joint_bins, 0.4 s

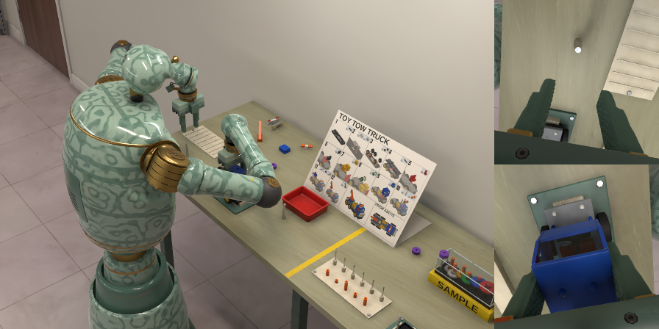R joints 72 16 -74 111 118 -135 38, 395 -27 97, -1 -1 -100, -98 -18 1, 55. L joints 98 70 -92 136 120 -107 21, 360 273 149, 0 0 -100, 98 19 0, 44. Torso joints 278. Base. Camera -390 -1591 1410, 38 72 -58, 88 -47 0

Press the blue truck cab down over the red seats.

114 128 129 123 109 132 116 105 128 128 128 128 128 128 128 101 128 128 128 128
